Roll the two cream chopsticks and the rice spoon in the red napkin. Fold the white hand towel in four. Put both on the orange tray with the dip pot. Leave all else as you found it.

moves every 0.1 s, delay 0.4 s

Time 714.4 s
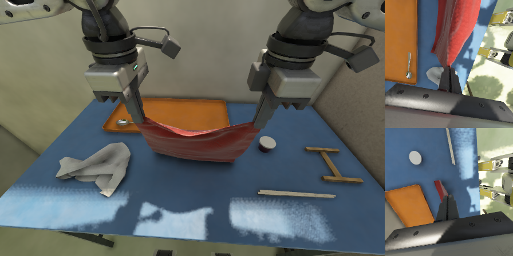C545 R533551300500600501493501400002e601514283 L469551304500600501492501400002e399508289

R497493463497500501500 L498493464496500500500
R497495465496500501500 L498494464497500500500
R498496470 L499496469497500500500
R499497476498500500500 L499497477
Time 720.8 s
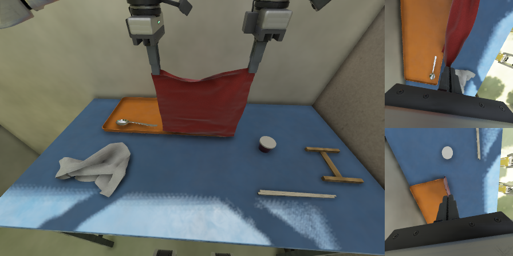C545 R538545341500600500493500400002e584506290 L474548346499600500493500400002e422508300

R497535462e517511491 L497533464
R497534462e514514493 L498534464
R498535462 L498534464
R498535462 L498534464
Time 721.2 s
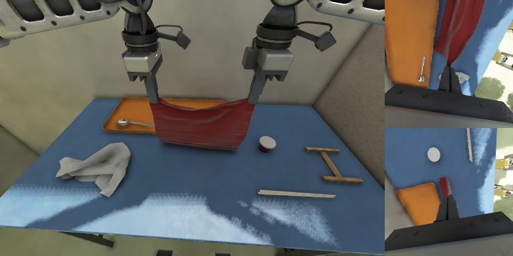C545 R537558324500600501493501400002e596511286 L472561330499600500493500400002e410512297

R497536463 L497534466e489510495
R497537464 L497535467
R497538466 L498536468
R498539467 L498537468
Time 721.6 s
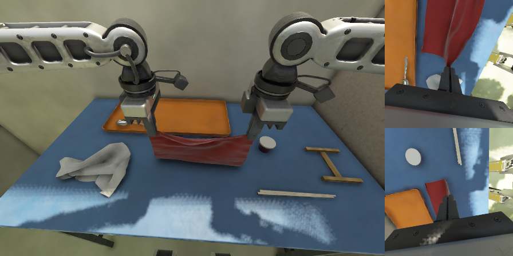C545 R535576305500600500493500400002e604519282 L471578312500600500494500400002e401520294

R498539467 L497537469
R497538468 L497536471
R497534472 L498532475
R498529477e494515505 L498527479
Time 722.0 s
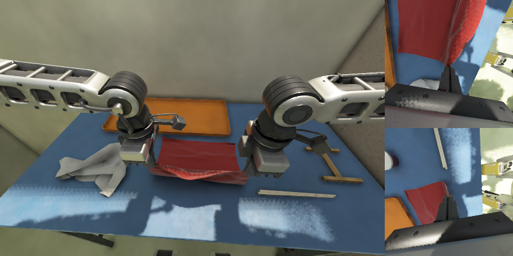C545 R534592290500600500493500400002e605527282 L470594297500600500493500400002e399527294

R499523482e495514503 L499522483
R500519486e496515501 L499518486
R500516489e497512501 L500515489
R499512492 L499512492
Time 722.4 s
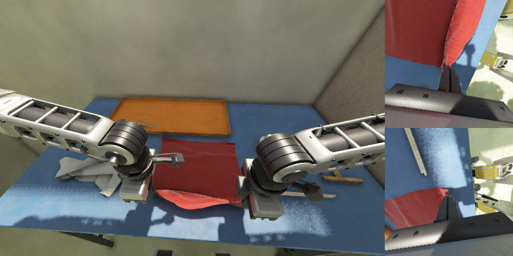C545 R533606279500600500493500400002e604535283 L469607287500600500493500400002e399534294

R500507496 L499506496
hold
R500500500
L500500500
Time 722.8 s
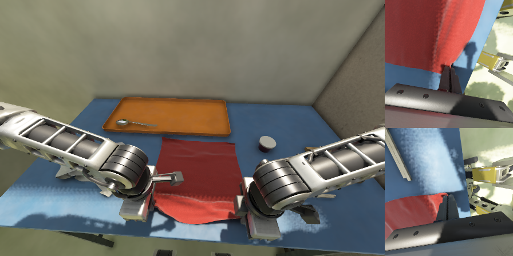C545 R533615272500600500493500400002e601541284 L469615281500600500493500400002e401540294

R500499500500500500526 L500500500500500500522
L500499500
R500499500499500500500 L500499499
R500500496496500500500 L500500493497500500500
R501500492493500500500 L499500488493500500500
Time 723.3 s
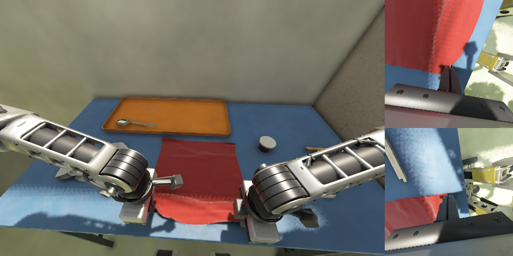C545 R533615272500600500493500400002e601542284 L469615280500600500493500400002e401541294

R507490495492500501500 L495488490492500500500e494491496
R514479501494500501500 L491475499493500500500e487481492
R525479509 L487475519497500499500e480479486
R535485517501500499500 L482484538500500498500e478483482
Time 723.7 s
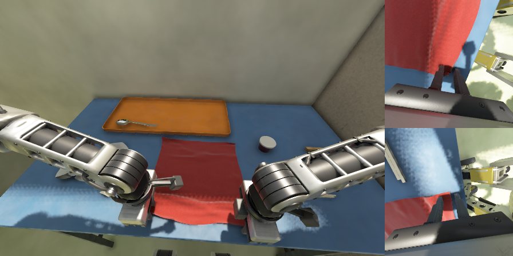C545 R533615271500600496493496400028e602542284 L468615278500600496493496400024e401541294

R541491521504500499500 L481490548501500498500
R542494522504500500500 L481492550502500498500
R543496522504500500500 L481494550503500498500
R543497521504500499500 L481495550503500498500
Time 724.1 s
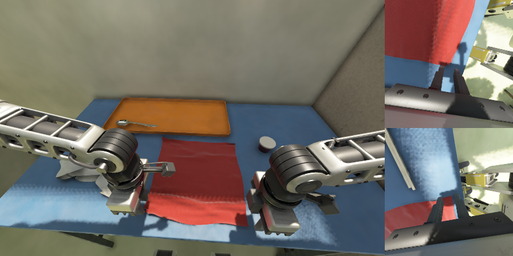C545 R544607274499599490493490401028e613534272 L463606285501599489493489401024e392533288

R542500521504499499500 L480494550502500498500
R540504521504499499500 L481494550502500498500
R531511516503500499500 L481494550502500497500e504495504
R520516510 L481494549503500497500
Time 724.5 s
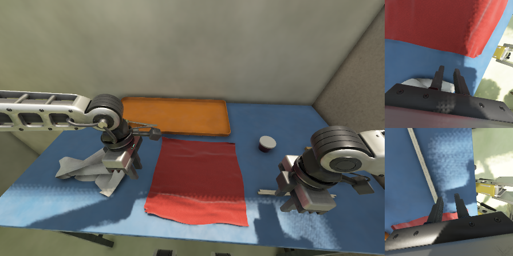C545 R560605282499600495493495400028e622532257 L455603305504600492493492401024e388531284

R510512505 L481494550503500498500
L481495549502500498500
L481495549502500498500
L481496550503499498500
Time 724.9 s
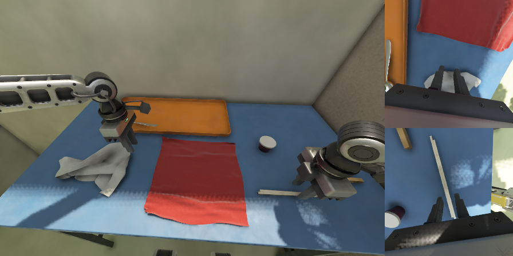C545 R576608290500600500494500400028e627533243 L447600327509599494493495400024e388530284

L482504549502499498500
L484514545501500499500
L488520536
L492520525
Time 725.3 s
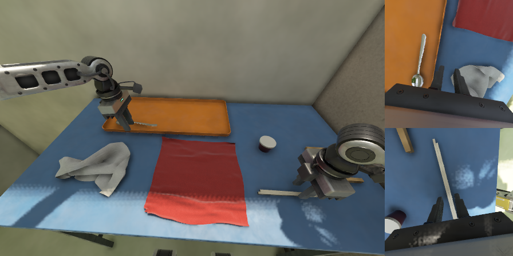C545 R577610291500600500494500400028e627533243 L437597352513599498494499400024e395531291

L495513513
hold
L500500501501500500500
L500500500501500500500
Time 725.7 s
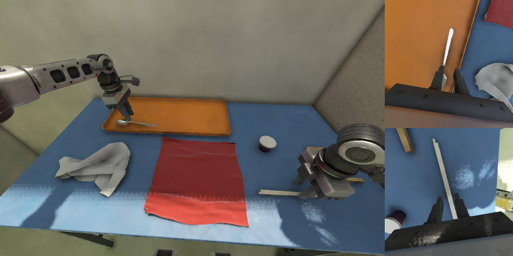C545 R577610291500600500494500400028e627533243 L432604367514599498493499400024e408537299

hold
hold
R500507500 L500506501
R500514500e499499506 L501513501
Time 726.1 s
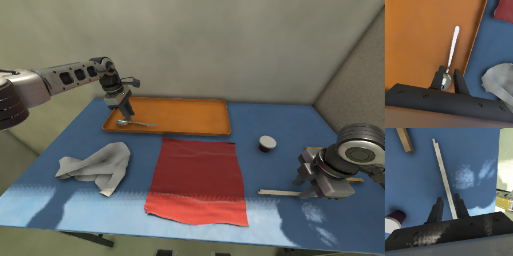C545 R577610291500600500494500400028e627533243 L432605369514599499493500400024e410538300

R500514500 L501517501
R500510501 L501517501
R500508500 L500515500
R500506500 L500511501
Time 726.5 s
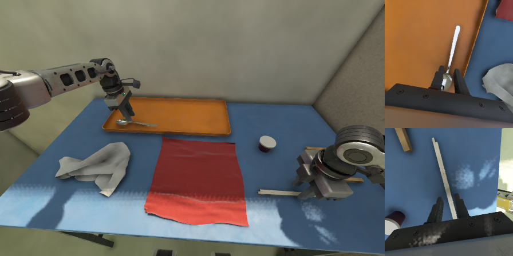C545 R577613290500600500494500400028e626534244 L432609369514599499494500400024e410539300

R500504500 L500506500
hold
hold
hold
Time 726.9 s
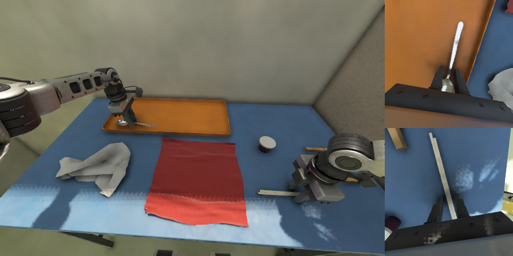C545 R577617291500600500494500400028e626534246 L432615369514599499494500400024e412542300

R500500500500500500472 L500499501500500500476
hold
L500500500
hold
hold
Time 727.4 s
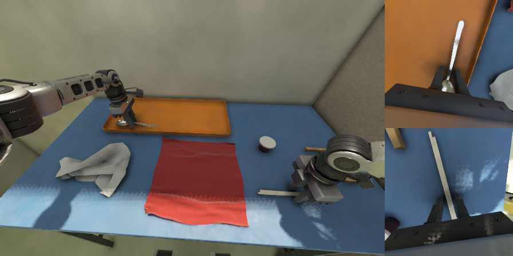C545 R577618291500600500494500400028e626534246 L432616369514599499493500400024e413543301

hold
hold
hold
hold
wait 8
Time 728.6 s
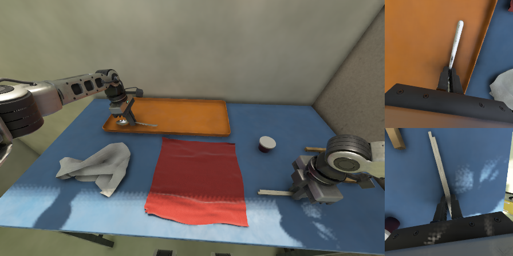C545 R577618291500600500494500400011e626534246 L432616369514599499493500400005e413543301

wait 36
R500492500 L500497500
R498484501 L500493500
R488475506500500501500 L501488500
R476470511 L502485499
R463479516 L502480497
R455492519 L503478493
R452500519 L506483487
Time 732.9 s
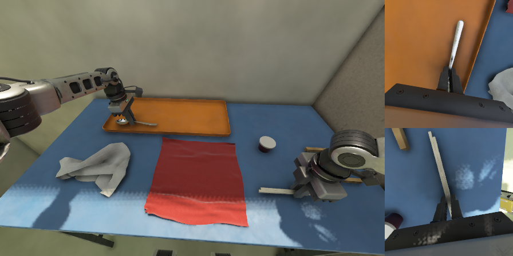C545 R575611292500600500494500400011e626533246 L432613369514599499493500400005e412542300

R451501520 L509489481
R451501520 L510494477
R451501520 L510498476
R451500520e458495540 L510499476
